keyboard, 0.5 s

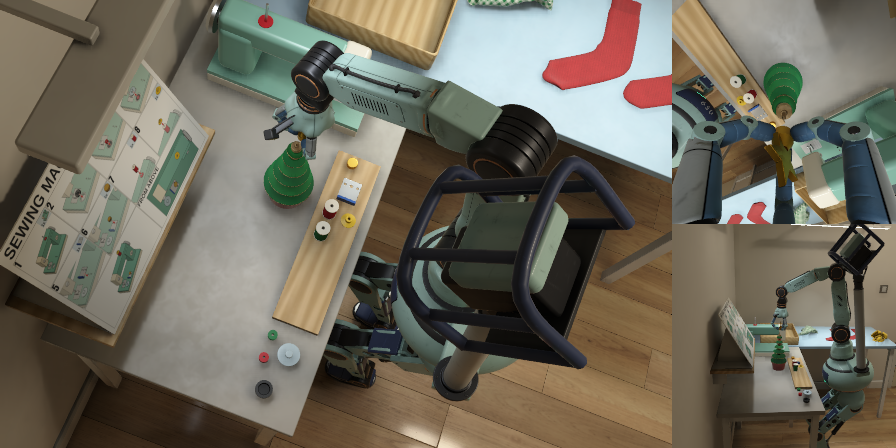R 131 1363 660, -1 100 1, -15 -1 99, 17, tips 0 -19 131, 14 8 132, -12 7 131. Base. Camera 1637, 13 93 33, 99 -14 0

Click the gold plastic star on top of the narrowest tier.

> a7 f8 s4 x15
